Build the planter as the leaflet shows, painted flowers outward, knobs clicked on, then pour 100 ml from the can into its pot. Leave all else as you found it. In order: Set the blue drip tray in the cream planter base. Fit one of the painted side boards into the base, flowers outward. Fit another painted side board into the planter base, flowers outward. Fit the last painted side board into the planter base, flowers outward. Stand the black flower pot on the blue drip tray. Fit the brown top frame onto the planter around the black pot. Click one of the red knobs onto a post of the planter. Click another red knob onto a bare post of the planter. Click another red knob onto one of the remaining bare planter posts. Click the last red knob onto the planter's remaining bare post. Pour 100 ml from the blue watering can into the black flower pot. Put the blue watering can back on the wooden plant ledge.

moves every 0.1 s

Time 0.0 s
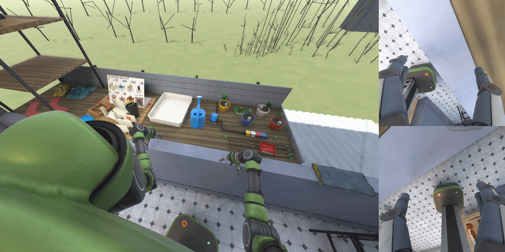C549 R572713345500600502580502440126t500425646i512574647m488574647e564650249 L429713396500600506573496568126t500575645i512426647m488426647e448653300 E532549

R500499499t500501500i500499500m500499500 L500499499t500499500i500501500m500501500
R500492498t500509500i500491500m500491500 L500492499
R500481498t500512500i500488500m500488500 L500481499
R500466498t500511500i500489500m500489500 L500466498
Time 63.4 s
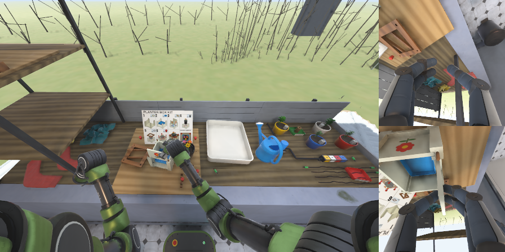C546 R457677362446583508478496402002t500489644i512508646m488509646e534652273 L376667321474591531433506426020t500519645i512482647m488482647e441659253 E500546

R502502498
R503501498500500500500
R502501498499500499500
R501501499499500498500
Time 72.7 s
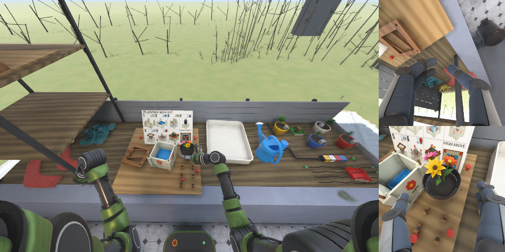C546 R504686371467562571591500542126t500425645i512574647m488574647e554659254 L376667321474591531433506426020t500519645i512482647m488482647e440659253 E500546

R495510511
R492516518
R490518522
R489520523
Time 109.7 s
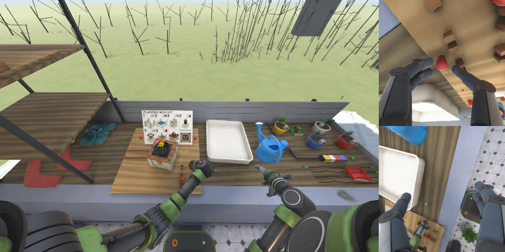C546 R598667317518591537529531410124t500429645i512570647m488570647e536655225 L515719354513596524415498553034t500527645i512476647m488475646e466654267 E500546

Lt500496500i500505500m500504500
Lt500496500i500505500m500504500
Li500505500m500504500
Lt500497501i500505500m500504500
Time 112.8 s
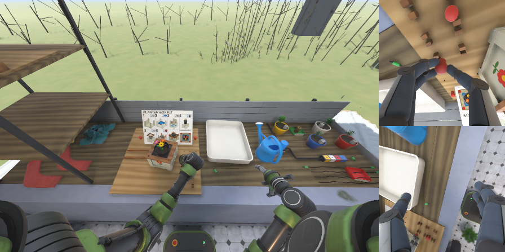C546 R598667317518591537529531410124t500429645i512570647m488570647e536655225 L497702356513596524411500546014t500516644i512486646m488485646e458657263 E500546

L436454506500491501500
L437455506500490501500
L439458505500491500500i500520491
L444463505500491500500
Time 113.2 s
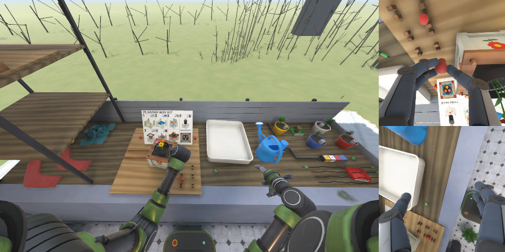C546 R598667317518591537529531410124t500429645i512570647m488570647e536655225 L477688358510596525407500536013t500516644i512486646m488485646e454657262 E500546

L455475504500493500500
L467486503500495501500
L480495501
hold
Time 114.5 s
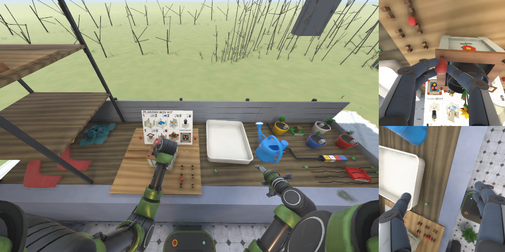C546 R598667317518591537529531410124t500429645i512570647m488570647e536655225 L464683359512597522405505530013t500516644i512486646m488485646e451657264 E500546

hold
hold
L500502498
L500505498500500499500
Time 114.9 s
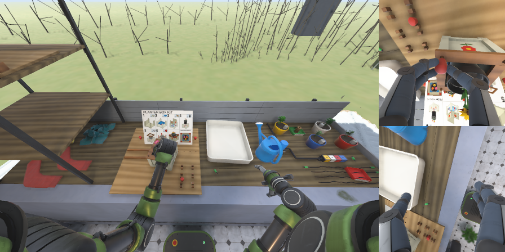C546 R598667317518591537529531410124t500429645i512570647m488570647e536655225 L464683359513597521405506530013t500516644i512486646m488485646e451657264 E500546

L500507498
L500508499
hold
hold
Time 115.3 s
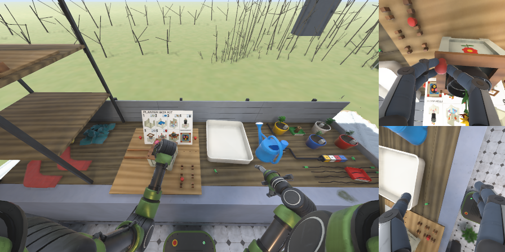C546 R598667317518591537529531410124t500429645i512570647m488570647e536655225 L464686359514597521405507530013t500516644i512486646m488485646e451657263 E500546

hold
hold
L500506499
L500511499
L500515500
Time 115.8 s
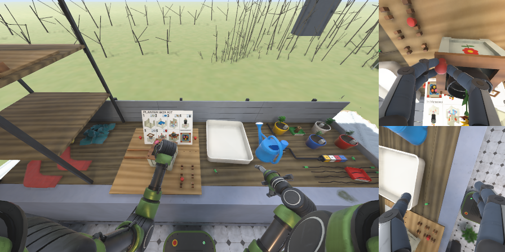C546 R598667317518591537529531410124t500429645i512570647m488570647e536655225 L464687360514597521405507530013t500516644i512486646m488485646e451657263 E500546

L500516500
L501518501t500478490m500521490
L501520501t500477489m500519492
hold
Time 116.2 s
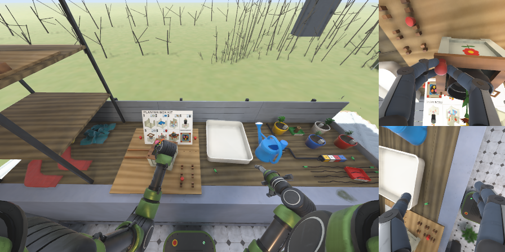C546 R598667317518591537529531410124t500429645i512570647m488570647e536655226 L464688361514596522405507530013t500516644i512487645m488485646e451657265 E500546

hold
L501513501499500500500
L501508500
L500502500
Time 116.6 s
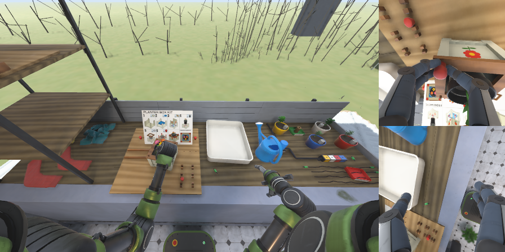C546 R598667317518591537529531410124t500429645i512570647m488570647e536655226 L464690360514597521405507530009t500514643i512490644m488486646e451657264 E500546

L500496499
L499492499
L499488498
L499487498
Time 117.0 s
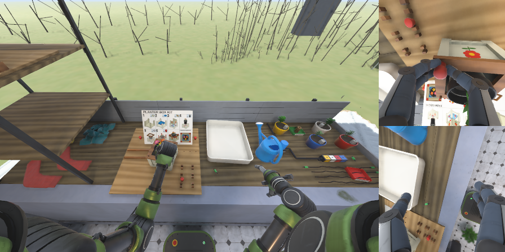C546 R598667317518591537529531409124t500429645i512570647m488570647e536655224 L464690359514597520405508530009t500514643i512490644m488485646e451657262 E500546

L499487497
L500492497
R500500498 Lm500518492
hold
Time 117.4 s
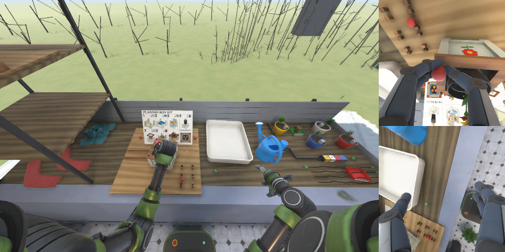C546 R598667317518591537529531410124t500429645i512570647m488570647e536655225 L464687359514597521405507530004t500511642i512493644m488487646e451657263 E500546

hold
hold
hold
hold
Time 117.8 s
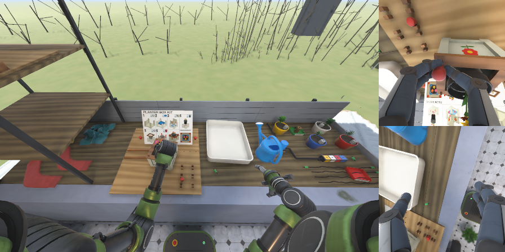C546 R598667317518591537529531409124t500429645i512570647m488570647e536655225 L464687359514597521405507530004t500511642i512493644m488487646e451657263 E500546

hold
hold
L500500498
hold
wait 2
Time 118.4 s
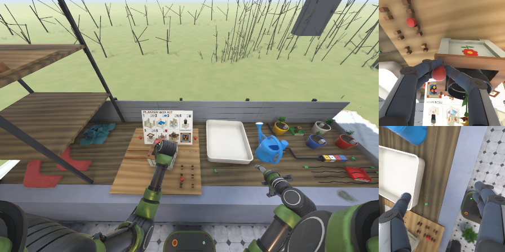C546 R598667317518591537529531410124t500429645i512570647m488570647e536655225 L464687359514597521405507530004t500511642i512493644m488487646e451657263 E500546

L500498498
Lt500483492
hold
L499498499
hold
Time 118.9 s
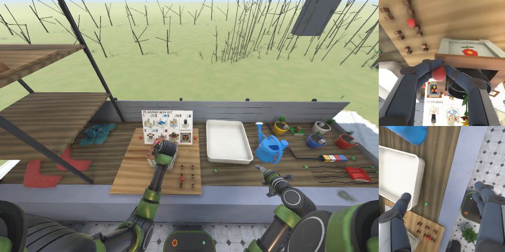C546 R598667317518591537529531410124t500429645i512570647m488570647e536655225 L464686359514597521405507530004t500511642i512493644m488487646e451657263 E500546

hold
L500499499
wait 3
L500496499
L500492499
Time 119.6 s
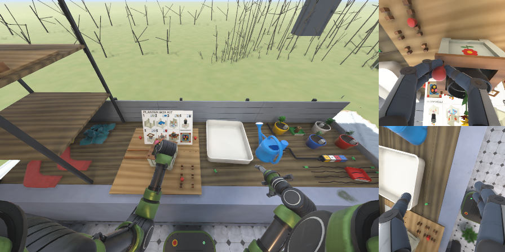C546 R598667317518591537529531410124t500429645i512570647m488570647e536655225 L464686359514597521405507530004t500511642i512493644m488487646e451657263 E500546

hold
hold
hold
L499498499
hold
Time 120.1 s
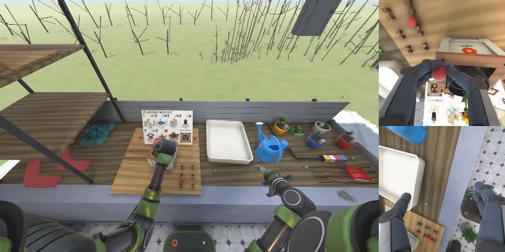C546 R598667317518591537529531410124t500429645i512570647m488570647e536655225 L464684359514597521405507530004t500511642i512493644m488487646e451657263 E500546

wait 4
L500500500i500514493
hold
hold
hold
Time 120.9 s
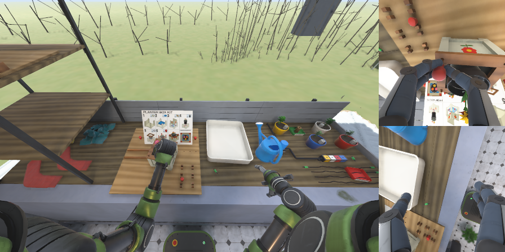C546 R598667317518591537529531410124t500429645i512570647m488570647e536655225 L464684359514597521405507530004t500511642i512493644m488487646e451657264 E500546

hold
L500499499498500500500
L500500500495500501500
L500500501493500501500
L500501501491499501500
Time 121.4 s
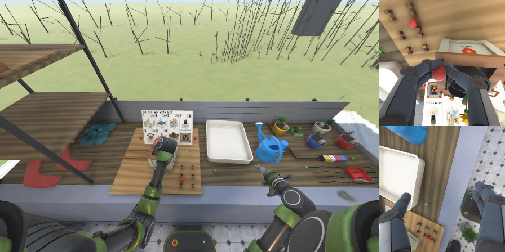C546 R598667317518591537529531410124t500429645i512570647m488570647e536655225 L464685360513598516405508529004t500511642i512493644m488487646e452657266 E500546

L500501502491499501500
L500502501492499501500
L499503501494500501500
L499506499496500501500
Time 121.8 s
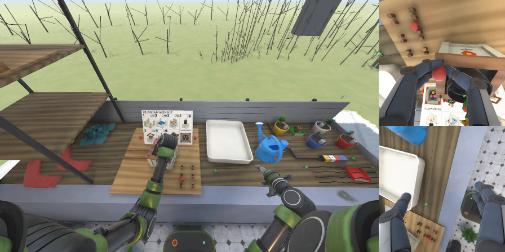C546 R598667317518591537529531410124t500429645i512570647m488570647e536655225 L464685360512599508404509528004t500511642i512493644m488487646e453655271 E500546

L499507499
L500509499
L500510499
L500510499
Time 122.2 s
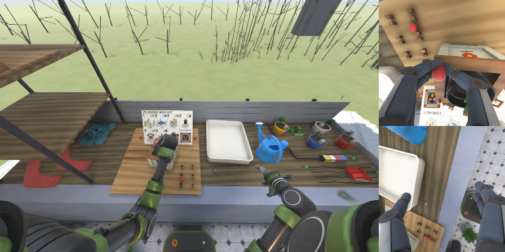C546 R598667317518591537529531410124t500429645i512570647m488570647e536655225 L464688360511599507404509528004t500511642i512493644m488487646e453655271 E500546

hold
hold
hold
hold
Lt500487494i500511494m500514494
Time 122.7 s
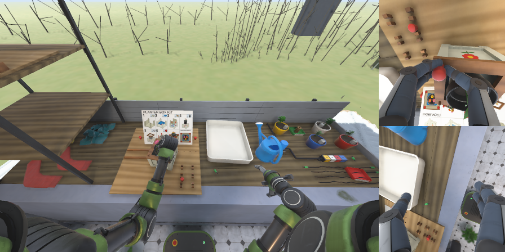C546 R598667317518591537529531410124t500429645i512570647m488570647e536655225 L464690360511599507404509528004t500511642i512493644m488487646e453655271 E500546

Lt500496498i500504498m500505498
Lt500501500i500499500m500499500
Lt500502500i500498500m500498500
Lt500503500i500496500m500497500
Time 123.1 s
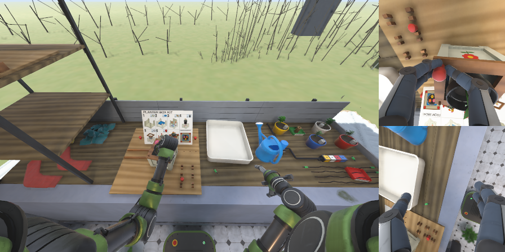C546 R598667317518591537529531410124t500429645i512570647m488570647e536655225 L464690360511599507404509528009t500514643i512492644m488483646e453655271 E500546

Lt500503500i500495501m500497500
Lt500510502i500486502m500493500
Lt500510502i500485502
Lt500507502i500489502
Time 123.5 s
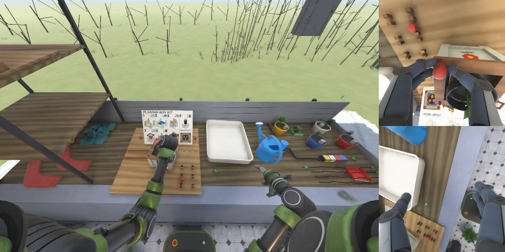C546 R598667317518591537529531410124t500429645i512570647m488570647e536655225 L464690360511599507404509528027t500523644i512479645m488477646e453655271 E500546

L500500499t500503501
Lt500502501
hold
Lt500502501
L500498500499500502500t500502501
L500496500497500504500t500502501
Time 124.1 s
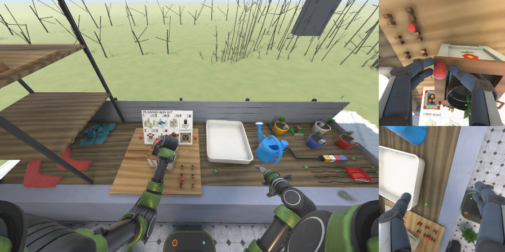C546 R598667317518591537529531410124t500429645i512570647m488570647e536655225 L464690360511599507404509528031t500524645i512477646m488476646e453655271 E500546

L501494501496500506500
L501492501496500507500
L502493500496501507500
L501493500496500507500t500499499
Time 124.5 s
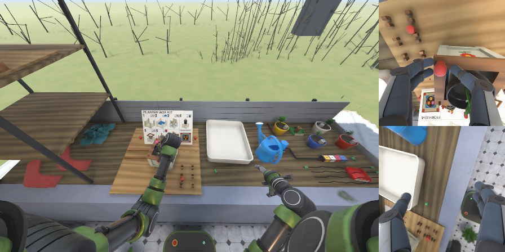C546 R598667317518591537529531410124t500429645i512570647m488570647e536655225 L464688360504600503404503528032t500526646i512477646m488476646e455654274 E500546

L501494500497500505500
hold
L500498499
hold
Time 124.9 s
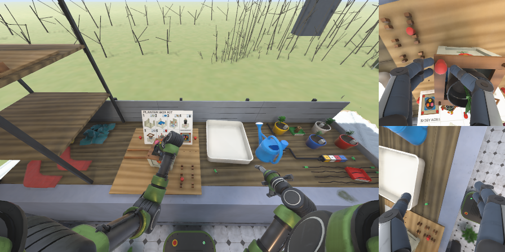C546 R598667317518591537529531410124t500429645i512570647m488570647e536655225 L465687361500600500404500528031t500525645i512477646m488476646e456653276 E500546

hold
Lt500496500i500504500m500504500
hold
Li500504500m500504500
Lt500496500i500504500m500504500
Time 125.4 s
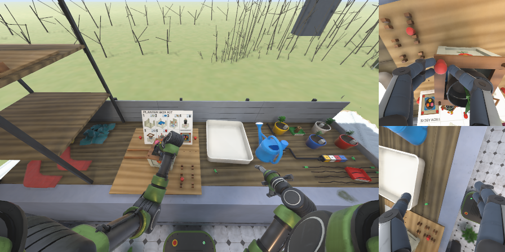C546 R598667317518591537529531410124t500429645i512570647m488570647e536655225 L465687361500600500404500528024t500521645i512480646m488480646e456653276 E500546

Lt500496500i500504500m500504500
Li500504500m500504500
Lt500496500i500504500m500504500
Lt500501500i500499500m500501500
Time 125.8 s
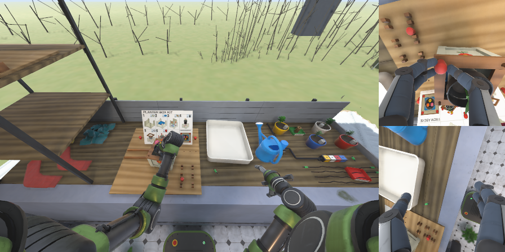C546 R598667317518591537529531410124t500429645i512570647m488570647e536655225 L465687361500600500404500528018t500518645i512483647m488483647e456653276 E500546

Lt500492497i500506498m500506498
Lt500482492i500514495m500514495
Lt500475487i500520491m500519491
Lt500477489i500519492m500519492
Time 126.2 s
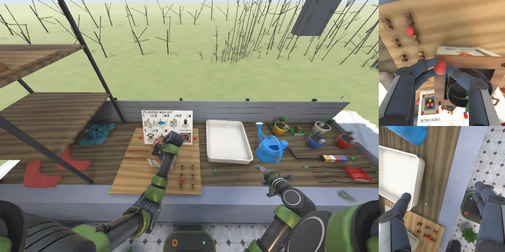C546 R598667317518591537529531410124t500429645i512570647m488570647e536655225 L465687361500600500404500528013t500515644i512484646m488484646e456653276 E500546

Li500520491m500520491
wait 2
L500504499
L500509499
L500513499
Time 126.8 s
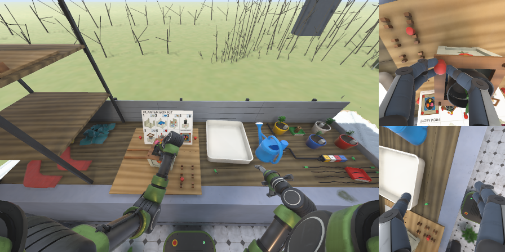C546 R598667317518591537529531410124t500429645i512570647m488570647e536655225 L465687361500600500404500528013t500515643i512484646m488484646e456653276 E500546

L500517498
L499519499
L499521499t500478489i500519493m500518493
L499521499
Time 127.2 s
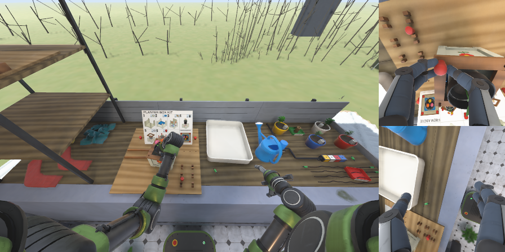C546 R598667317518591537529531410124t500429645i512570647m488570647e536655226 L465689362500600501404500528013t500515643i512485645m488485645e456653278 E500546

hold
hold
L499507499
L499501499
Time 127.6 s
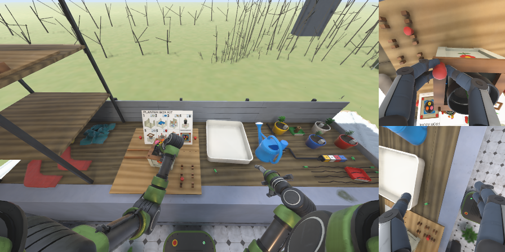C546 R598667317518591537529531410124t500429645i512570647m488570647e536655226 L465691362500600501404500528006t500512642i512488644m488489644e455653277 E500546

L499494499
L499489499
L500486499
L500484499
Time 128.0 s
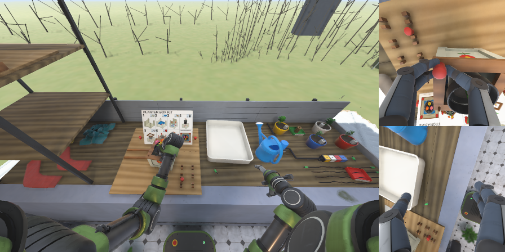C546 R598667316518591537529531409124t500429645i512570647m488570647e536655224 L464690360500600499404500528007t500512643i512488645m488489645e456653275 E500546

hold
L500490497
hold
hold
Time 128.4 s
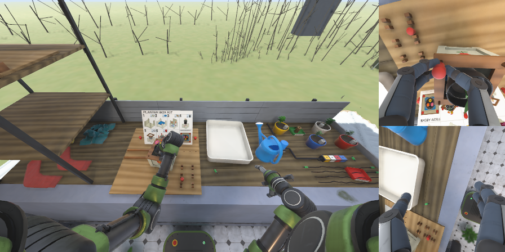C546 R598667316518591537529531410124t500429645i512570647m488570647e536655225 L465686361500600500404500528006t500511642i512488645m488488645e456653276 E500546

hold
hold
hold
hold
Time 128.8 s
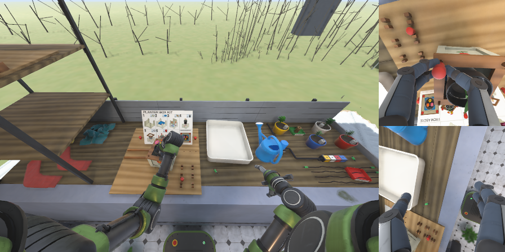C546 R598667317518591537529531409124t500429645i512570647m488570647e536655225 L465687361500600500404500528006t500511642i512488645m488488645e456653276 E500546

L500498498
hold
L500498499
hold
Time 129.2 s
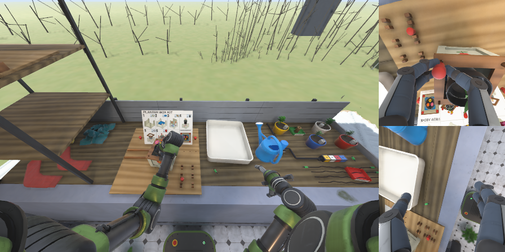C546 R598667317518591537529531410124t500429645i512570647m488570647e536655225 L465686361500600500404500528006t500511642i512488645m488488645e456653276 E500546

hold
hold
hold
L500493498
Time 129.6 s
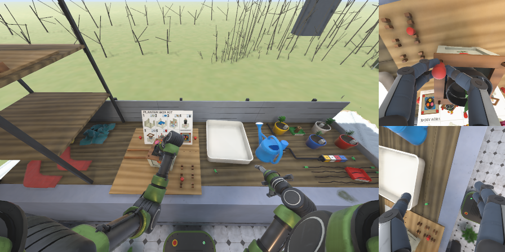C546 R598667317518591537529531410124t500429645i512570647m488570647e536655225 L465686361500600500404500528006t500511642i512488645m488488645e456653276 E500546

L500488498
L500487499
hold
hold
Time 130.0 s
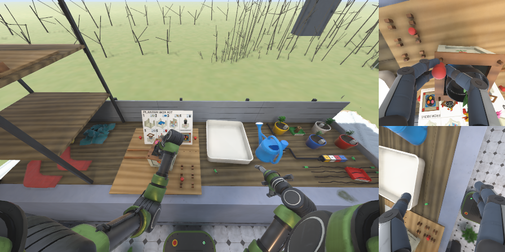C546 R598667317518591537529531410124t500429645i512570647m488570647e536655225 L465683361500600500404500528006t500511642i512488645m488488645e456653277 E500546

hold
hold
L499500498499500498500
L498501498497501496500
L498503498496501494500
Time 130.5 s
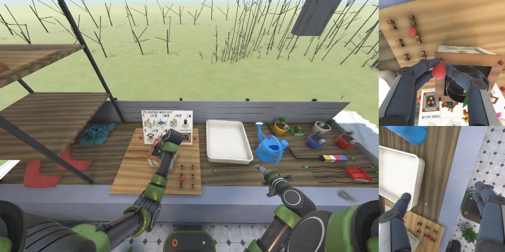C546 R598667317518591537529531410124t500429645i512570647m488570647e536655225 L464683361502600499404502528006t500511642i512488645m488488645e456652277 E500546

L498504499496501493500
L498509499497500494500
L498512499
L499511498
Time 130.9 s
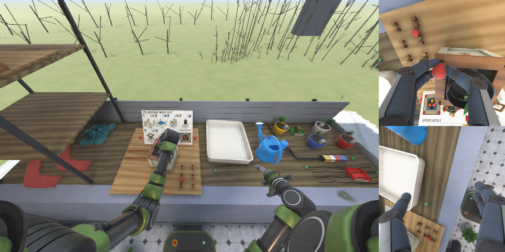C546 R598667317518591537529531410124t500429645i512570647m488570647e536655225 L464685360508600495404509528006t500511642i512488645m488488645e455652278 E500546

hold
hold
hold
hold
L499501500501500500500
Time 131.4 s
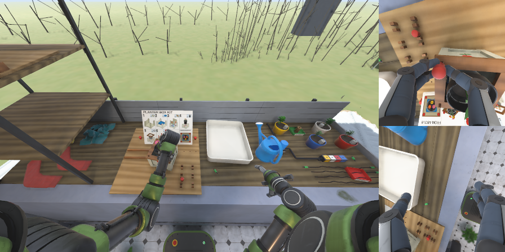C546 R598667317518591537529531410124t500429645i512570647m488570647e536655225 L464687360508600495404509528006t500511642i512488645m488488645e455653277 E500546

L499504500502500499500
L499506499
L500507499
hold
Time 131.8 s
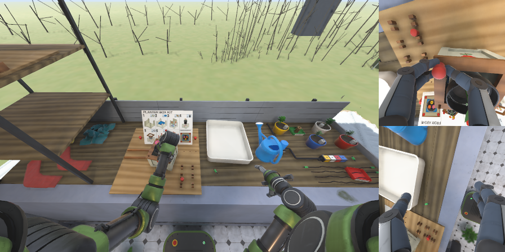C546 R598667317518591537529531410124t500429645i512570647m488570647e536655225 L464689360509600497405509528006t500511642i512488645m488488645e454653276 E500546

L500503499
hold
hold
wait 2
L500500499t500491496i500508497m500508497
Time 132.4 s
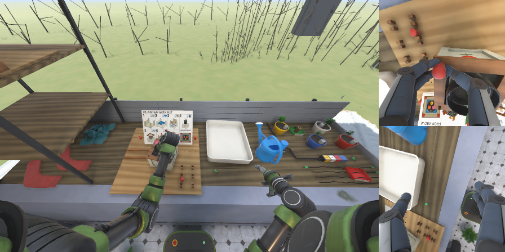C546 R598667317518591537529531410124t500429645i512570647m488570647e536655225 L464690360509600497405509528006t500511642i512488645m488488645e454653276 E500546

L500502499t500501500i500501500m500501500
Lt500501500i500499500m500499500
L500500499t500502500i500497500m500497500
L499492499t500502500i500497500m500496500
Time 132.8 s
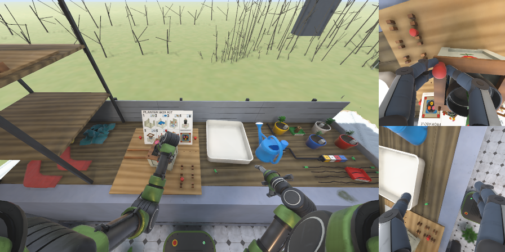C546 R598667317518591537529531410124t500429645i512570647m488570647e536655225 L464690360509600497405509528012t500514643i512485646m488486645e454653276 E500546

L499484499t500506501i500494500m500493500
L500478499501500502500t500509502i500493500m500492501
L500476498501500504500t500507502
L501480498502500507500i500497501
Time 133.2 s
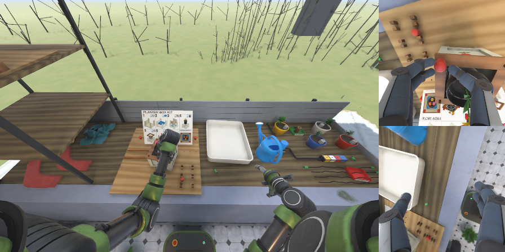C546 R598667317518591537529531410124t500429645i512570647m488570647e536655225 L464684360507600498404507528027t500522644i512478646m488479646e455653277 E500546

L502486498503500508500t500502501
L501492498i500499501
hold
L500498499
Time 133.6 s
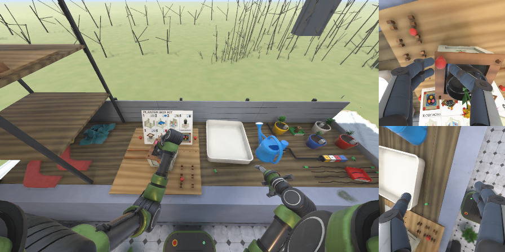C546 R598667317518591537529531410124t500429645i512570647m488570647e536655225 L464682360501600500404501528029t500523645i512477647m488478646e456653277 E500546

L500499499500500501500
hold
hold
Lt500496501i500505500m500503501
